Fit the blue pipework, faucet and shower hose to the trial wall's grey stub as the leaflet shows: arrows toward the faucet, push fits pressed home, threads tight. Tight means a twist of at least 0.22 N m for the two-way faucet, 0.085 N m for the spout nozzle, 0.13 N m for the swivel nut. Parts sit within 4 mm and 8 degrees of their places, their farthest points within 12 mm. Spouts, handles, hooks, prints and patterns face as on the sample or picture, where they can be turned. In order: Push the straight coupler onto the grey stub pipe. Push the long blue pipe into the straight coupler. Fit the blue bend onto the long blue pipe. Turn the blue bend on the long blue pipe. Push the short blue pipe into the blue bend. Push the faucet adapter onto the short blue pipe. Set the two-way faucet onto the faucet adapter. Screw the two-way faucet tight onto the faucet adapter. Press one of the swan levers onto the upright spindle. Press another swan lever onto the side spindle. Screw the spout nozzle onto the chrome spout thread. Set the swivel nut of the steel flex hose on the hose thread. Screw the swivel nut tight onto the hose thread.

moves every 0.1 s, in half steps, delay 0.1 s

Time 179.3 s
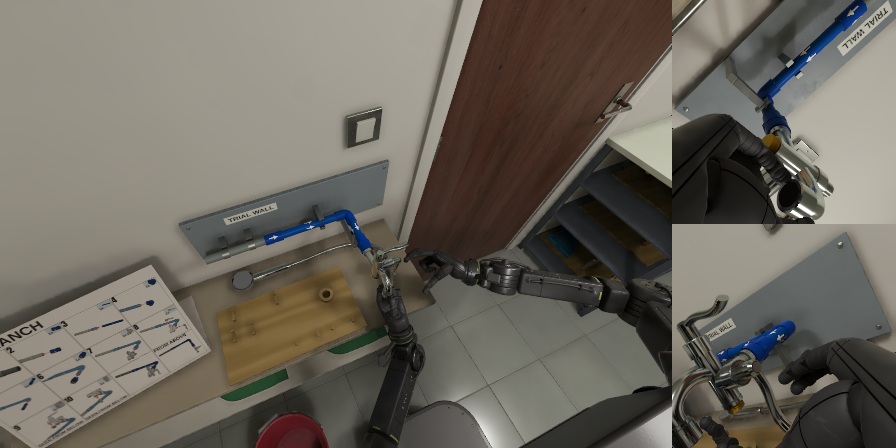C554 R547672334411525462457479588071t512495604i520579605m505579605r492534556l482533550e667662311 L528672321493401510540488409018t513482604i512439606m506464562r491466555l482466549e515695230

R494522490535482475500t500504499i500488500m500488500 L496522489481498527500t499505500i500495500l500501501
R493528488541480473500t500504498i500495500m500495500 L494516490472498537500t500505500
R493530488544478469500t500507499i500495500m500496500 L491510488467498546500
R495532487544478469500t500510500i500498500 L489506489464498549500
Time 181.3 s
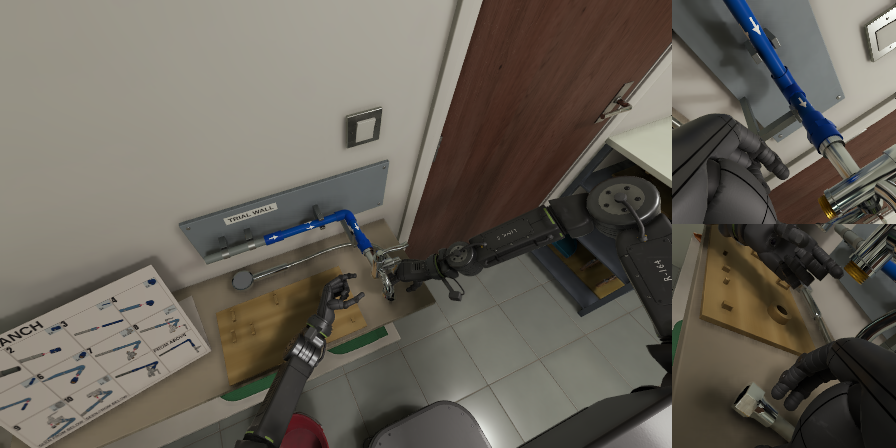C554 R541698337482598498403483514035t513515605i520563605m505563605r492534555l482533550e628610335 L509676329593484532533499406026t513487604i512434606m506463562r491466555l482467550e464656226

R501498497
hold
hold
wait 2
L504498499
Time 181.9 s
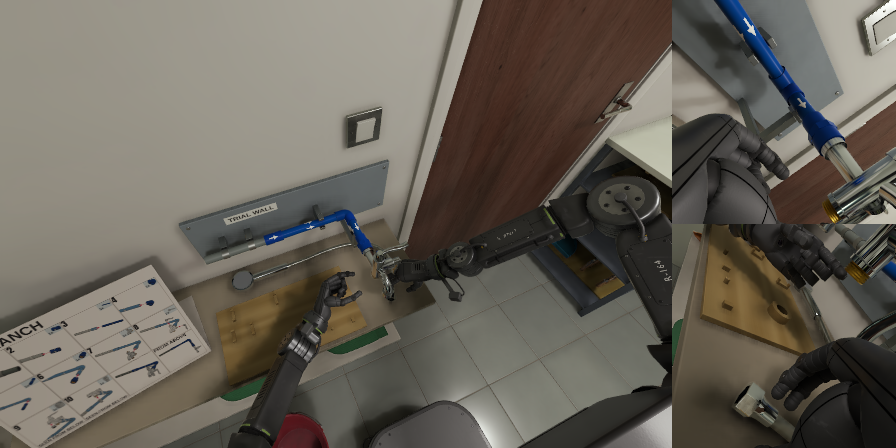C554 R541698337482598498403483515035t513515605i520563605m505563605r492534555l482533550e627609335 L508676329594486530530500405026t513487604i512434606m506463562r491466555l482467550e463654227

L504498500
hold
Rm500501501 L504498499
hold
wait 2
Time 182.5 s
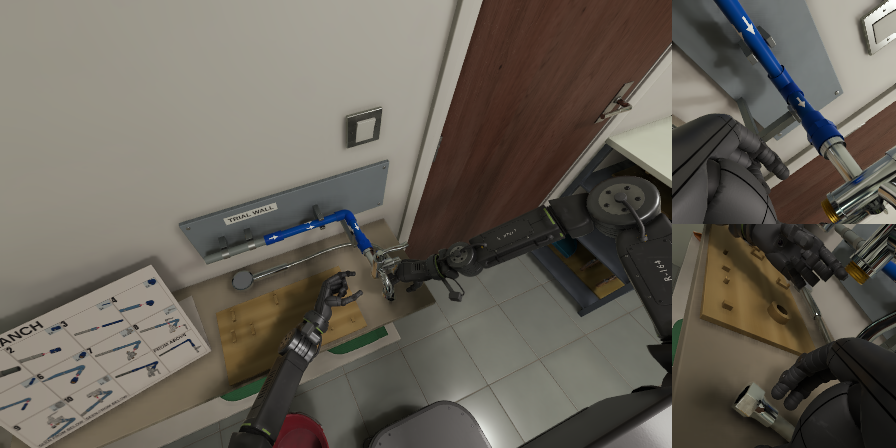C554 R541698337482598498403483515035t513515605i520563605m505564606r492534555l482533550e627609335 L509676329594486530530500405026t513487604i512434606m506463562r491466555l482467550e463654227

R500502500m500499499
R496508500500498500500
R490514502
R486518502500498500500
R484520502
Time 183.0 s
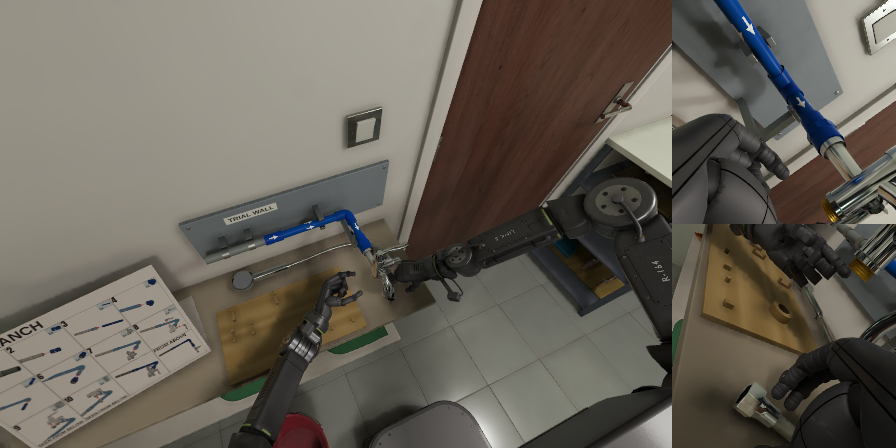C554 R540699337482598498403483514035t513515605i520563605m505563605r492534555l482533550e626611335 L509676329594486530531500405026t513487604i512434606m506463562r491466555l482467550e463654227

R484518502t500503500i500498500m500498500 L502498499
R486514502t500505500i500496500m500496500
R489508500t500505500i500496500m500496500
Rt500505500i500496500m500496500
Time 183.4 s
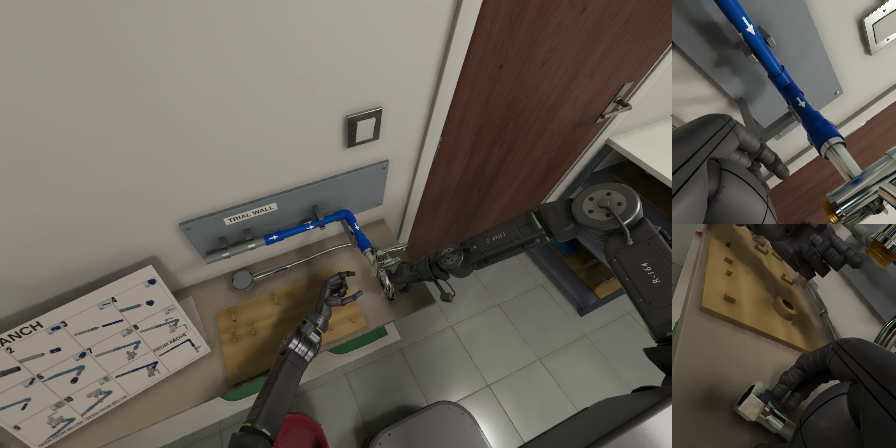C554 R537703338482598498402483514031t513518605i520562605m505562605r492534555l482533550e623614335 L509676329594486530531500405026t513487604i512434606m506463562r491466555l482467550e463654227

Rt500504500i500496500m500496500
R502500499t500504500i500496500m500496500
Rt500504500i500496500m500496500
Rt500504500i500496500m500496500
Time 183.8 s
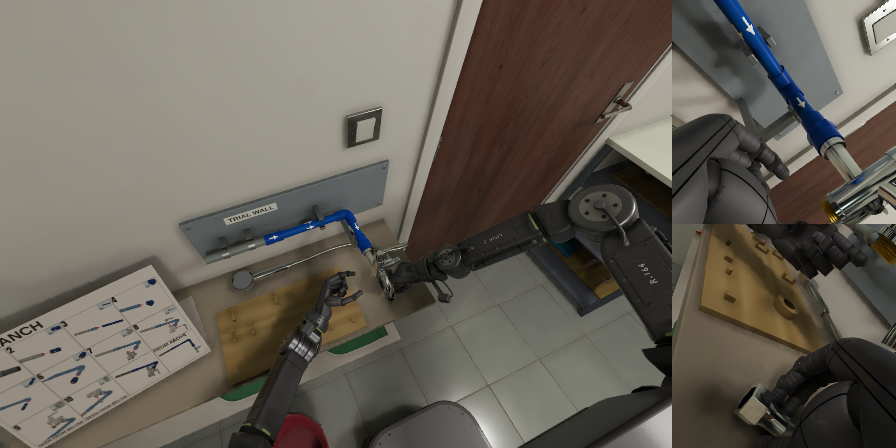C554 R536704338482598498402483514021t513523605i520557605m505556605r492534555l482533550e622615335 L509676329594486530531500405026t513487604i512434606m506463562r491466555l482467550e463654227

Rt500505500i500496500m500496500
Rt500505500i500500501m500496500
Rt500500499i500501500m500495500
Rt500509497i499495498m500497498r500500499l500500499
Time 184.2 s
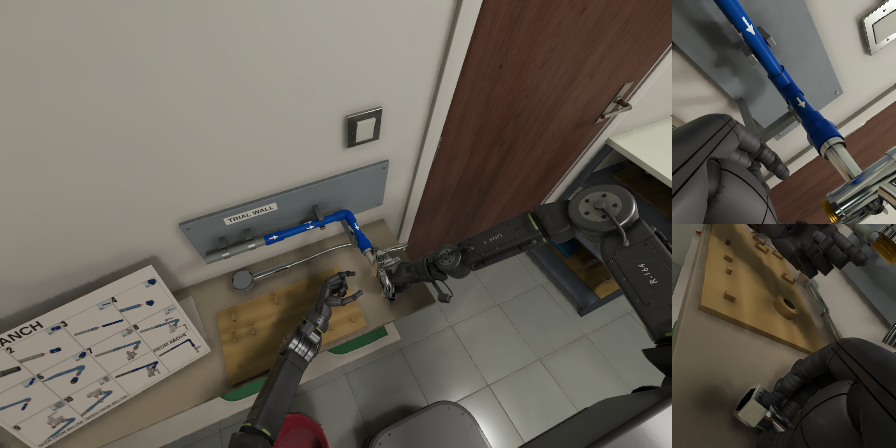C554 R536704338482598498402483514015t513526605i520554606m505553605r492534555l482533550e622615335 L509676329594486530531500405026t513487604i512434606m506463562r491466555l482467550e463654227

Rt501518493i499491497m499493496r500500498l501500498
Rt502525490i498488496m499490495r500500497
Rl501500498
R504496499r500500498l500500498
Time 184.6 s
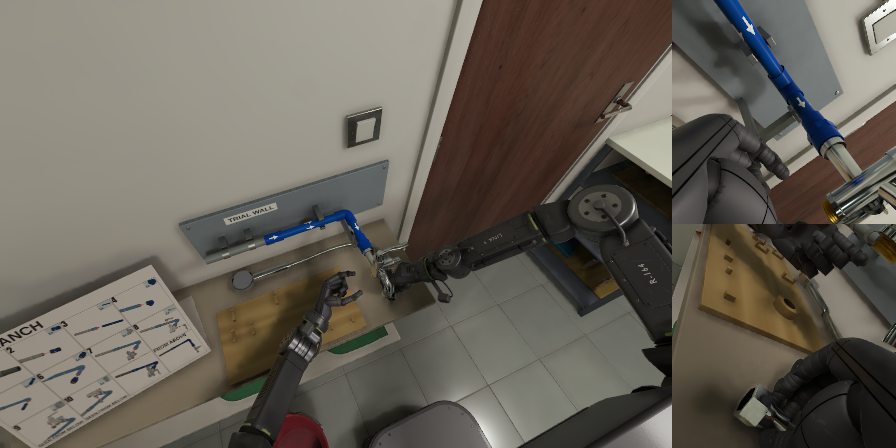C554 R536704338482598498402483514012t512528604i520553605m505552605r492534554l482533549e622615335 L509676329594486530530500405026t513487604i512434606m506463562r491466555l482467550e463654227

R506494498r500500498l500500498
R510490498r500500498l500500498
R516484496499502503500r500500498
R517480493495506509500r500500498l500501498
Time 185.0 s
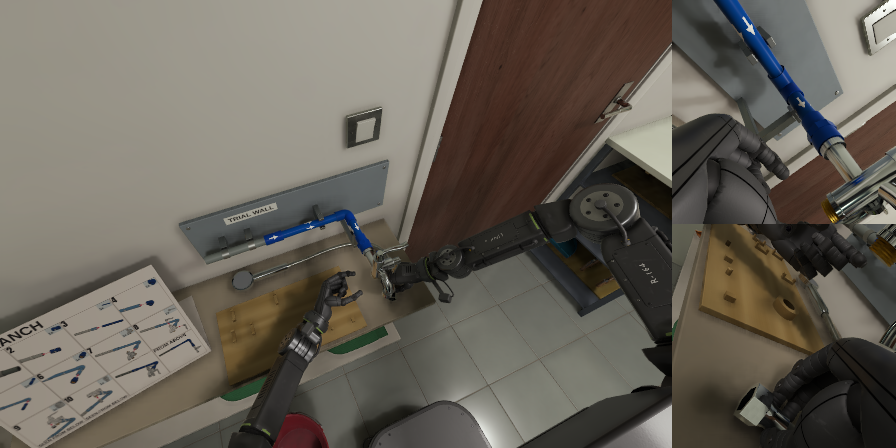C554 R537703338482598498402483514011t512528604i519553605m505552605r492534551l482533546e623614335 L509676329594486530530500405026t513487604i512434606m506463562r491466555l482467550e463654227

R513478488491512516500
R507478484485522527500r500501498l500501498
R499478481481530538500
R496478480479536543500
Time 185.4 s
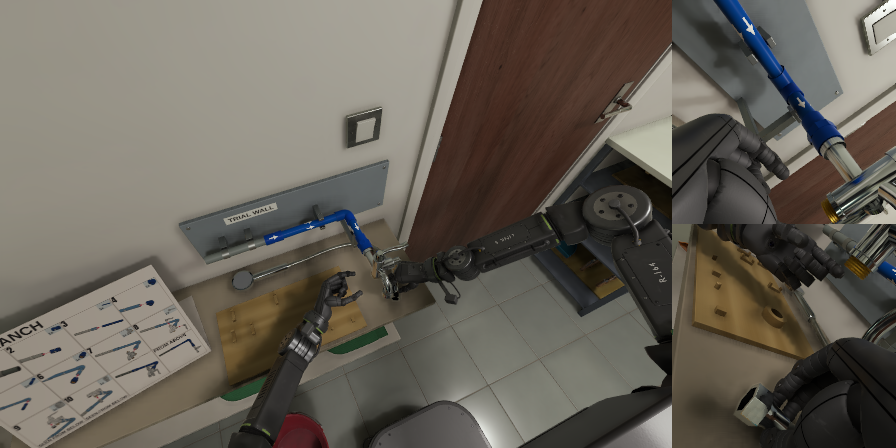C554 R538699336474596495405475521011t512528604i519553605m505552605r492534549l482534544e632618335 L509676329594486530530500405026t513487604i512434606m506463562r491466555l482467550e463654227

R496478478477538546500
R494480479476538548500r500501499l500501499
R493482477476540548500e555642439
R493482477476540548500e539634431
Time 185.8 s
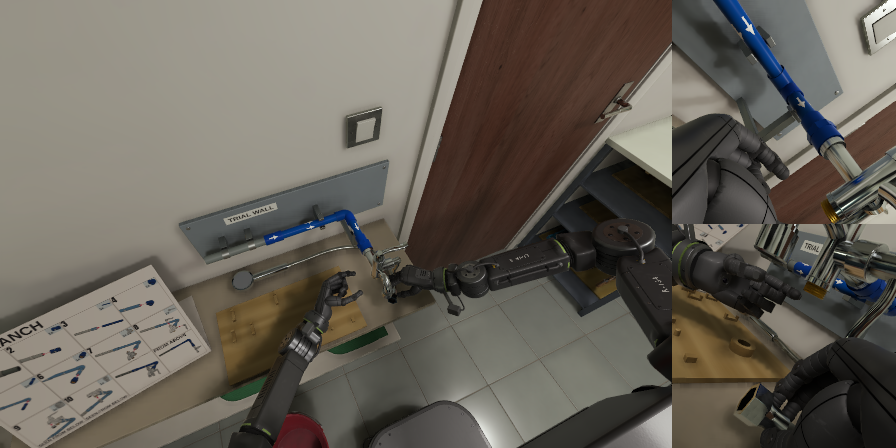C554 R536695332448585491422457545011t512528604i519553605m505552605r492535548l482535543e647641330 L509676329594486530530500405026t513487604i512434606m506463562r491466555l482467550e463654227

R491482478476540548500e523628424
R490484480476540548500e510624418
R488486486476542548500e496616415
R486486493477544546500e481604415
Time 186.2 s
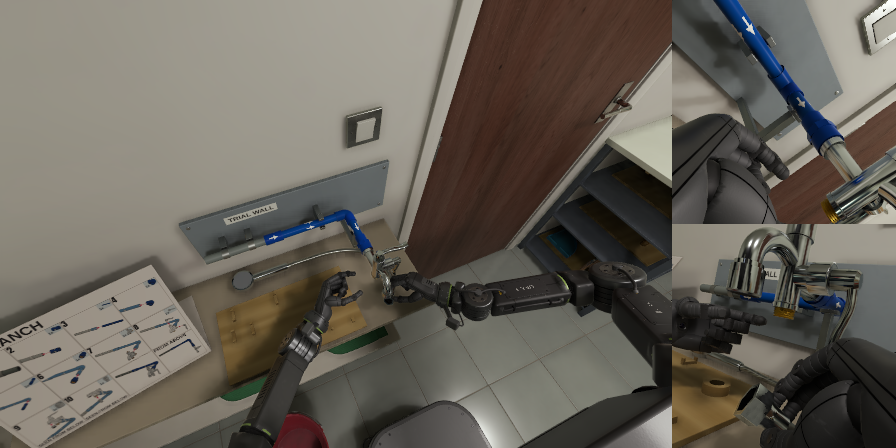C554 R534692329424565495450447568011t512528604i519553605m505552605r492535547l482535543e652663318 L509676329594486530530500405026t513487604i512434606m506463562r491466555l482467550e463654227

R486488497477546544500e469594413
R485488500477546544500e458584416
R486490502477546544500e448574418
R483490500477546544500e438566421
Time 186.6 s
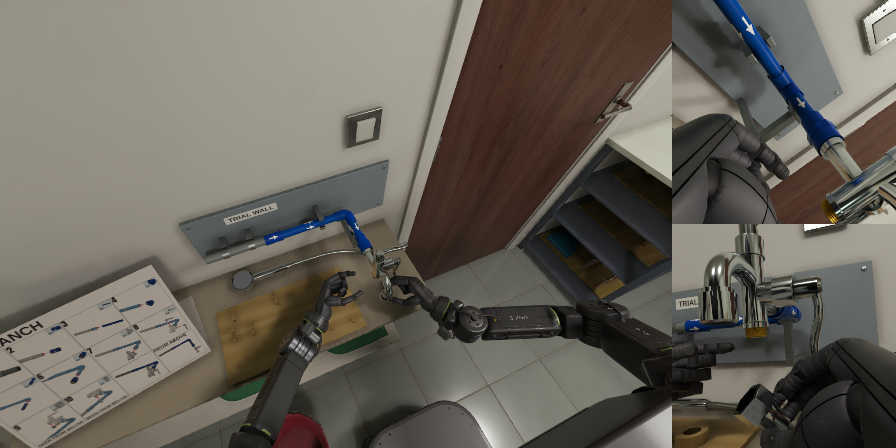C554 R531689329411543510485449585011t512528604i519553605m505552605r492535547l482535543e649680304 L509676329594486530530500405026t513487604i512434606m506463562r491466555l482467550e463654227

R483488500476546542500e431556424
R481488501476546542500e422548428
R481488501476546542500e416540430
R478488500477546544500e409530433
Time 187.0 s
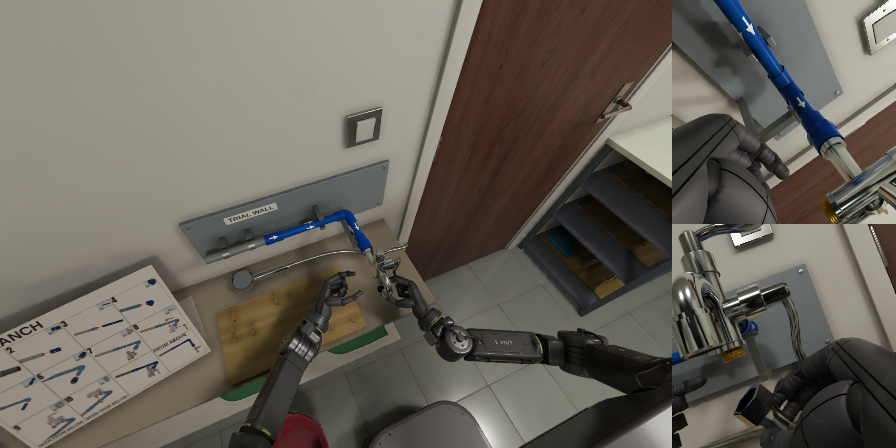C554 R528687331408523531521462590011t512528604i519553605m505552605r492535547l482535543e638690291 L509676329594486530530500405026t513487604i512434606m506463562r491466555l482467550e463654227

R478486500478546541500e404520437
R480486499479544539500e407512445
R483488500479538534500e413504455
R487490501485530527500e433498473
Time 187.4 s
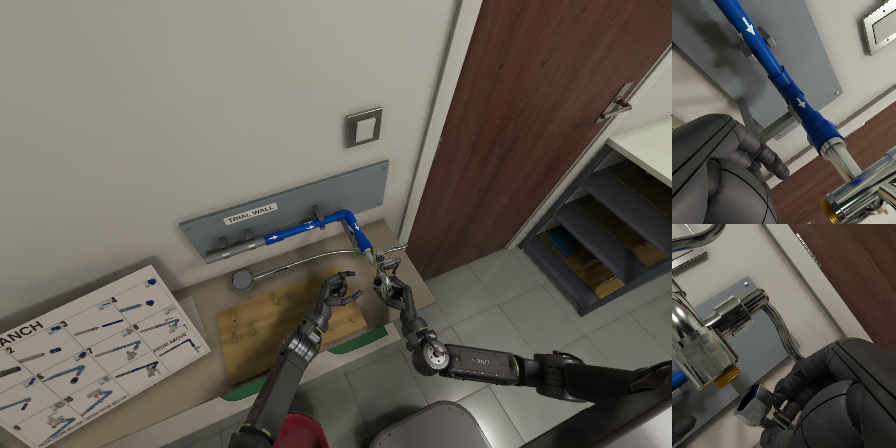C554 R525684332416507554552484584011t512528604i519553605m505552605r492535547l482535543e622694280 L509676329594486530531500405026t513487604i512434606m506463562r491466555l482467550e463654228

R491492499490520519500e453494491
R496494500496512510500e474494500
hold
hold
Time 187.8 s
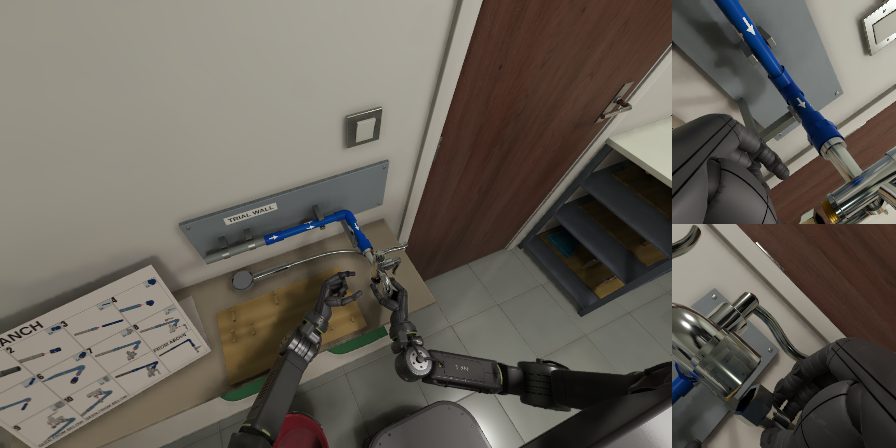C554 R523683333424500565565497576011t512528604i519553605m505552605r492535547l482535543e613694276 L508676329594486530531500405026t513487604i512434606m506463562r491466555l482467550e463654228

hold
R502498499494500502500
R500496500484500504500
R500492500481500506500e491498506
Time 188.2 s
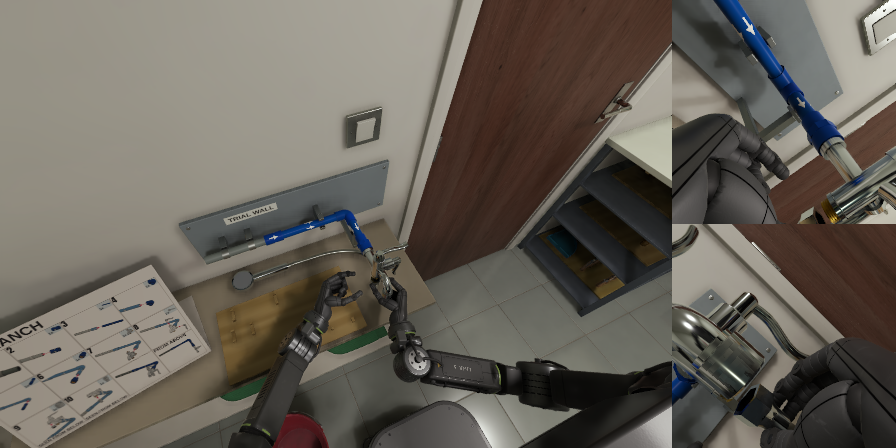C554 R523683333425501566566500575011t512528604i519553605m505552605r492535547l482535543e612694276 L509676329594486530531500405026t513487604i512434606m506463562r491466555l482467550e463654228

R500488500484500504500e494494517
R502488499e498494522
R503486501
R502488499
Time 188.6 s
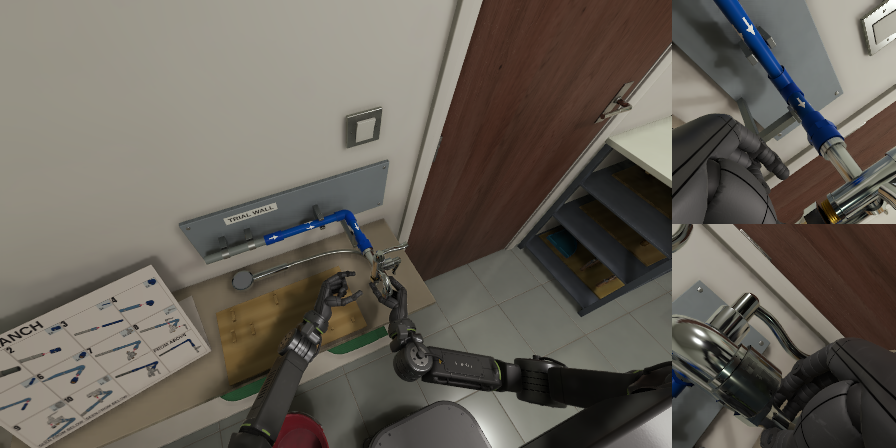C554 R522681333425505566566507575011t512528604i519553605m505552605r492535547l482535543e612693278 L509676329594486530531500405026t513487604i512434606m506463562r491466555l482467550e463654228

R502486499
R502488499
hold
hold
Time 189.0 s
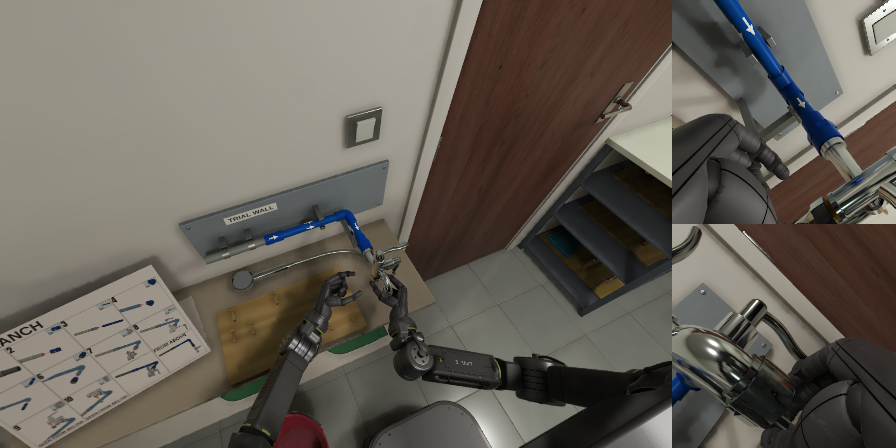C554 R522679333425505566566507575011t511528604i519553605m505552605r492535547l482535543e611693279 L508676329594486530531500405026t513487604i512434606m506463562r491466555l482467550e463654227

hold
R504496499501488502500e516504496
R503496501500476500500e532508494
R504496500500468500500
R504496500500468500500t504522491r499501500
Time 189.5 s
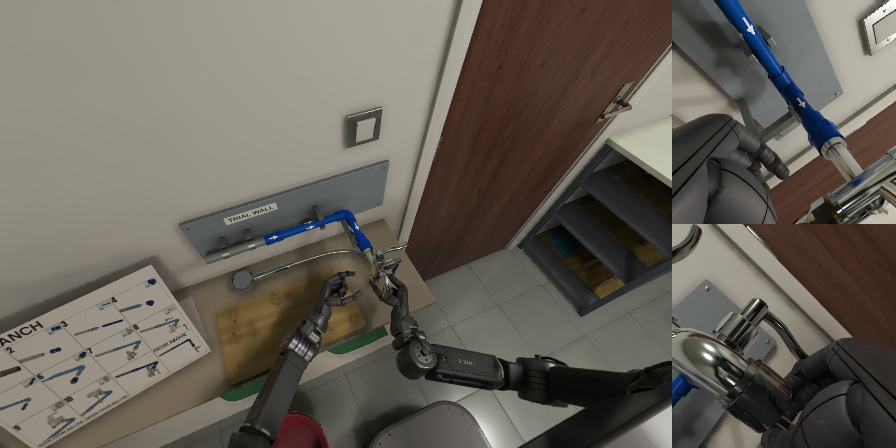C554 R522679333421505561561508579011t511529604i519553605m504552605r492535547l482535543e614694278 L508676329594486530531500405026t513487604i512434606m506463562r491466555l482467550e463654227

R503498501500478500500t503515495i499493498m500493497r499500501l500500501
R503500501t502502499i500500499m501501499r500499505l501498505
R502500499t501492500i500505500m501506500l500499505
Rt501490501i500505500m501506500r500499506l501498505
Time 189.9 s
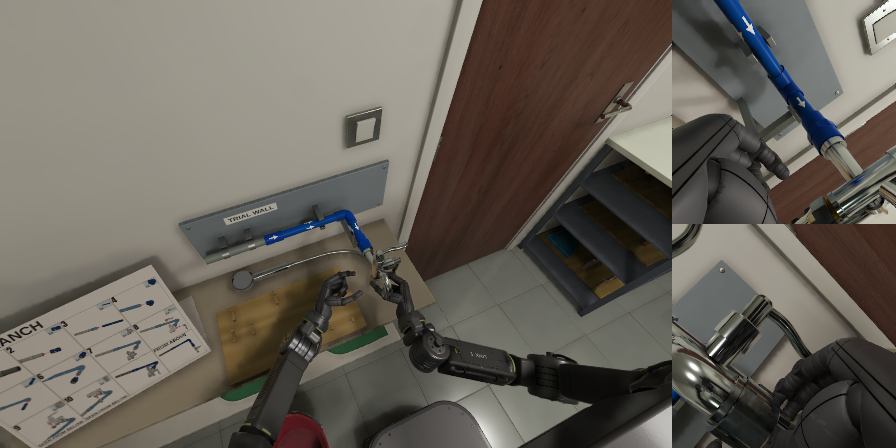C554 R522679333413505549549508587012t511528604i520554605m505553605r491535549l482535544e620694280 L509676329594486530530500405026t513487604i512434606m506463562r491466555l482467550e463654227

Rt501490501i500504500m501506500l500499503
Rt500496500
Rt500499500r500500502l500500501
Ri500500501m500503500r500500501
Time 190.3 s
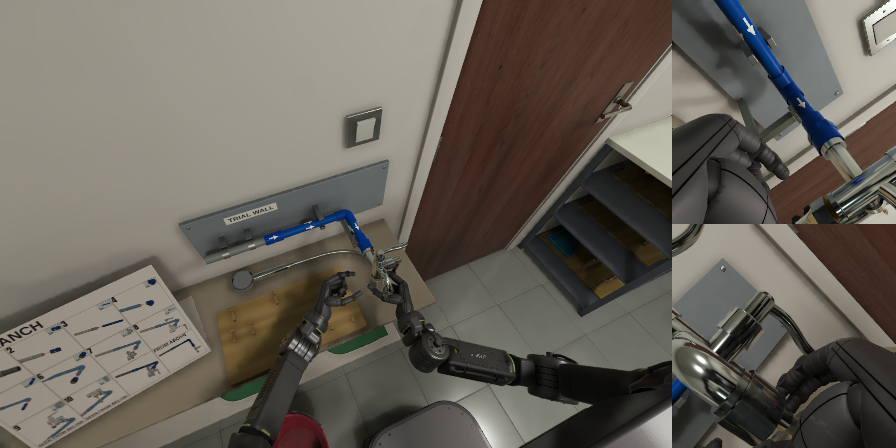C554 R522679333413505549549508587028t513519604i520560605m505559605r491534555l482533549e620694280 L508676329594486530531500405026t513487604i512434606m506463562r491466555l482467550e463654227

Ri500499500
R509500496i500499500m500502501
R515502494
R525502488
R535502484503498501500
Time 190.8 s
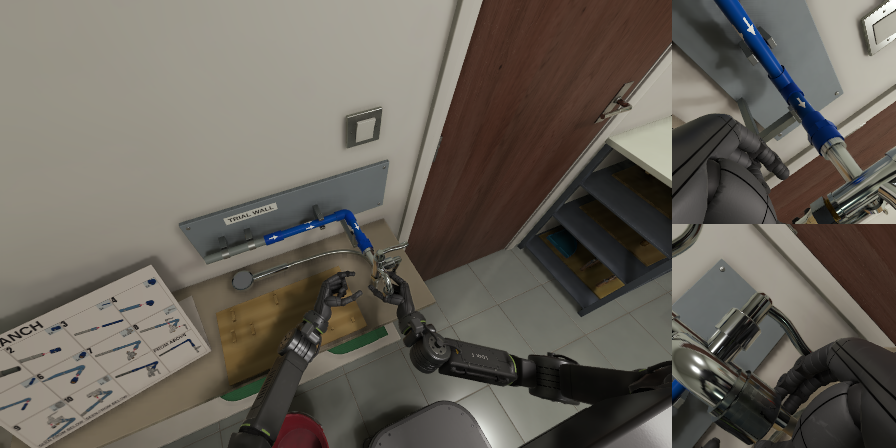C554 R523680332413505549549508587027t513519604i520559605m505559605r492534555l482533550e620694280 L508676329594486530531500405026t513487604i512434606m506463562r491466555l482467550e463654227

R546500481504496500500 L510498503500510500500
R556496484510492498500m501502500 L518496508500520500500e497478540
R571488489516484498500m500499500 L524494512500530500500e498470559
R584480494523478497500 L527494513500534500500e502466568
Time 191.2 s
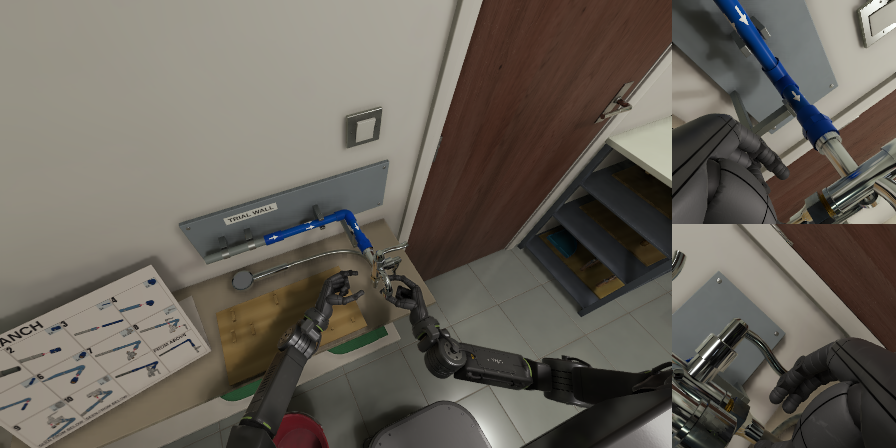C554 R531680329411504546546504589028t513519604i520559605m506561606r492534555l482533550e628695279 L510676330596485523523500403026t513487604i512434606m506463562r491466555l482467550e463653230

R593474495527472498500 L527494513499534503500e506468569
R596472498531470496500e633460514 L530494511499530503500e511472565
R596476502532470494500e628458492 L546494518501520502500e515478559
R594482508531472492500e615458475 L563496522e517486553
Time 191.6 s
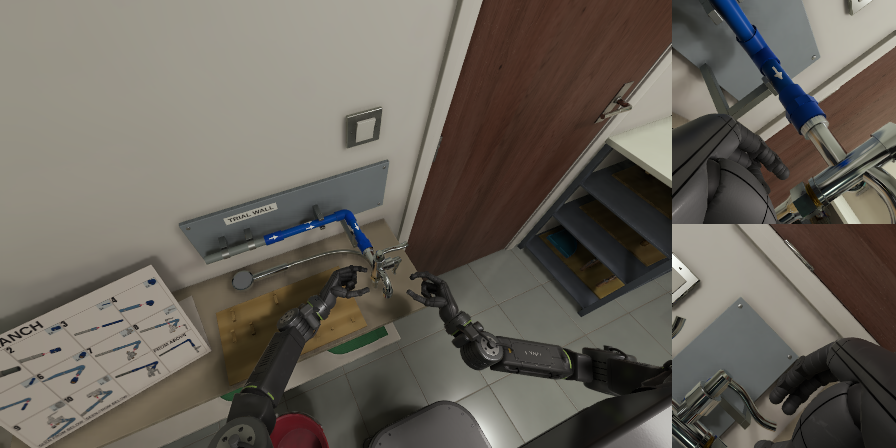C554 R547675329405500531531488594027t513519604i520559605m505560606r492534555l482533550e651690283 L515675332599486504504500400026t513487604i512434606m506463562r491466555l482467550e464647242

R579490509527478493500e591464474 L554498511e509490533
R560492510524482495500e551490445 L532500494e501490508
R540488510523484497500e489530382 L513500478
R541494511519488494500e412564303 L504498473
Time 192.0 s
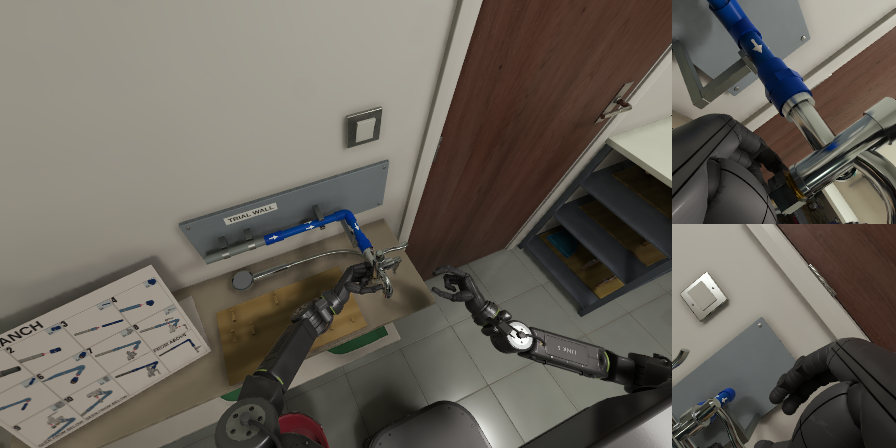C554 R560673330401500517516472594027t513519604i520559605m505560606r492534555l482533550e668684278 L523675333599486502502500400026t513487604i512434606m506463562r491466555l482467550e466645248

R565510517522488489500e390554307 L482498471
R584518520523486487500e416530372 L458498471m499500500
R578506516525486492500 L452500493
R556498512520488496500 L464500517i501507499
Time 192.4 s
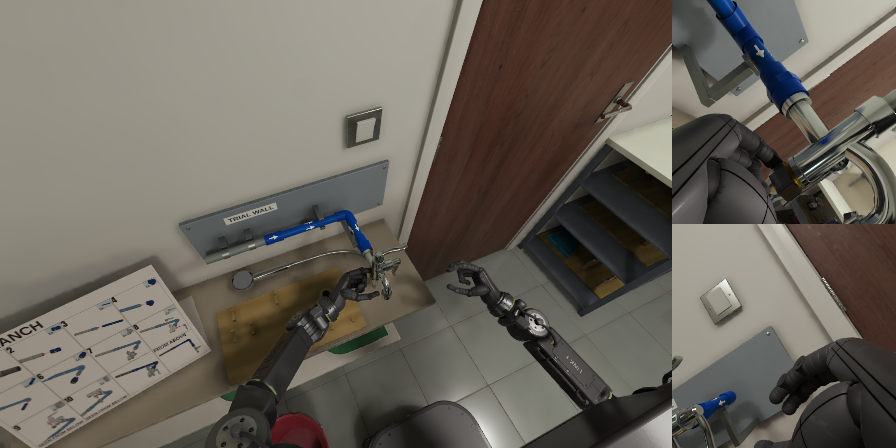C554 R570674333400504508506459591027t513519604i520559605m505560606r492534555l482533550e654693249 L519675329599486502502500400029t513487604i512428606m505463562r491466555l482467550e464644244

R530496505512492497500 L504498531i501508499e513492538
L543496532
R504498500 L553498509i500500501
L535498480
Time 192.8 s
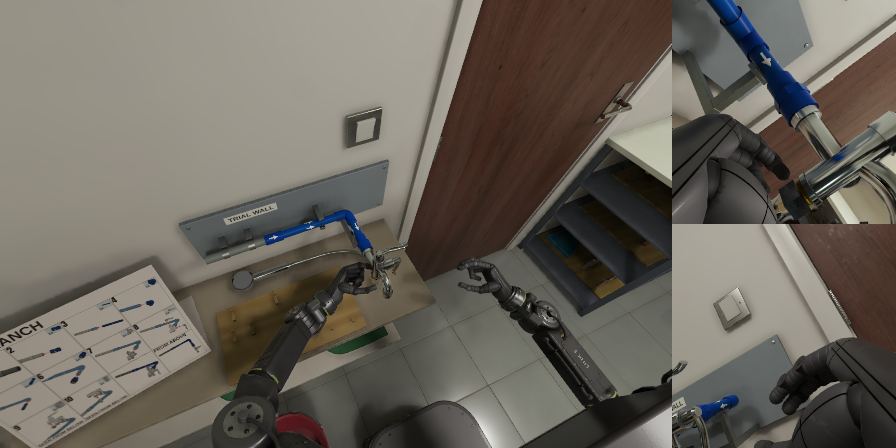C554 R576674334400505504501452588027t513519604i520559605m505560606r492534555l482533550e653693247 L521675334599486501501500400025t513487604i513436605m505463562r491466555l482467550e465643249

L495500461i500499500
L462498464
L452498489
L461500516
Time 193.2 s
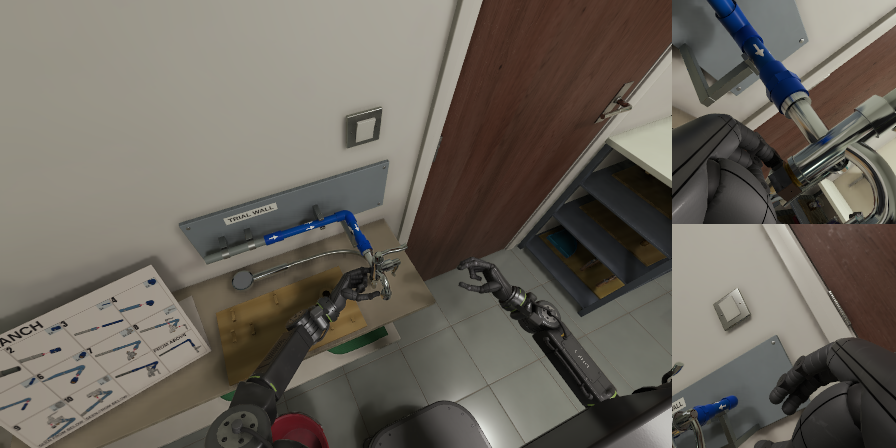C554 R576674334400505504501452588027t513519604i520559605m505560606r492534555l482533550e653693247 L520675329599486502502500400029t513487604i512428605m505463562r491466555l482467550e464642245

L502500532i500508500
L543498532i500504500
L553498509i500501500
L537498479i500499500
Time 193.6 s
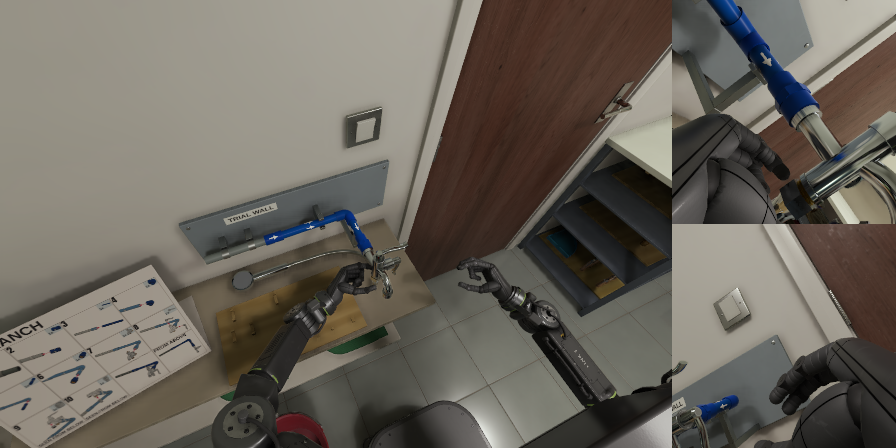C554 R576674334400505504501452588027t513519604i520559605m505560606r492534555l482533550e653693248 L521675334599486501501500400025t513487604i513436605m505464562r491466555l482467550e465643249

L495498461
L462498464
L452498489
L461498516
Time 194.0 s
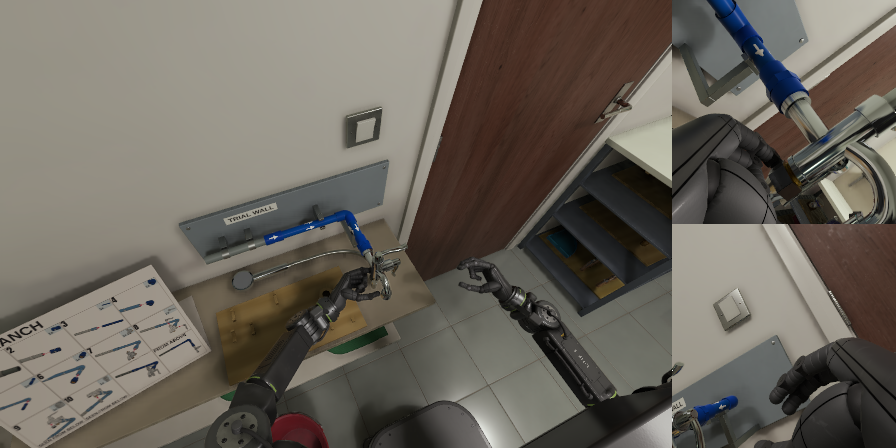C554 R576674334400505504501452588027t513519604i520559605m505560606r492534555l482533550e653693248 L520675329599486502502500400029t513487604i512428605m505463562r491466555l482467550e464642245

L502498532i500508500
L543498532i500504500
L553498509i500501500
L537498479i500499500
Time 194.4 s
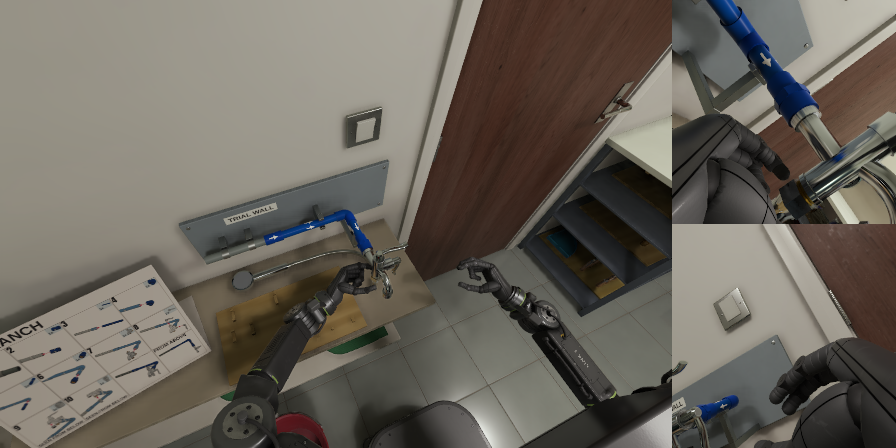C554 R576674334400505504501452588027t513519604i520559605m505560606r492534555l482533550e653693248 L521675334599486501501500400025t513487604i513435605m505464562r491466555l482467550e465643248

L496498463
L462498464
L452500489
L461500516i500506500
